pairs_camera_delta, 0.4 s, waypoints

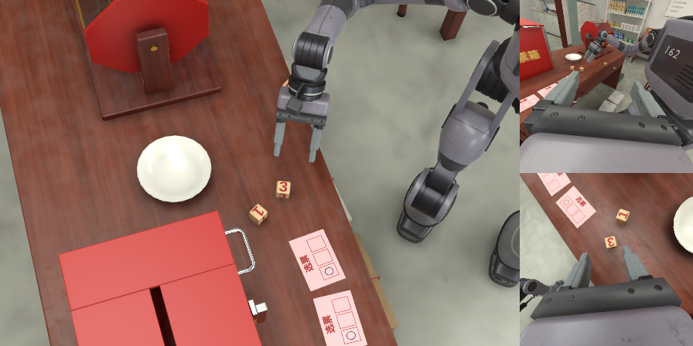R 69 -43 1535, -13 86 49, -99 -17 3, 58. L 568 121 1258, -74 -56 38, 67 -63 39, 94. Camera 2222, 4 -43 -90

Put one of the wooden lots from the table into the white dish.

R: position x=-11 y=+9 z=+18 rotation rx=+2.8 ry=+0.6 rz=+0.9 | L: position x=+0 y=+0 z=+0
